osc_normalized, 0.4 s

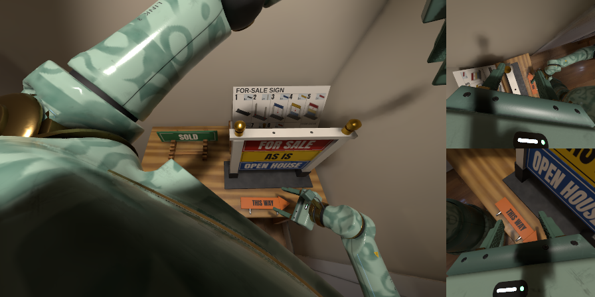R 342 -48 138, 4 69 -72, 97 13 19, 73. L 531 -94 578, 10 -44 -89, -99 -15 -3, 64. Base. Head 38 58. Camera 102 42 716, 42 33 -85, 62 -79 0

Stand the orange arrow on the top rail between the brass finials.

[0.025, 0.105, -0.247, -0.215, 0.146, 0.583, -0.32, 0.000, 0.000, 0.000, 0.000, 0.000, 0.000, -0.16, 0.000, 0.000, 0.000, 0.000, 0.000]
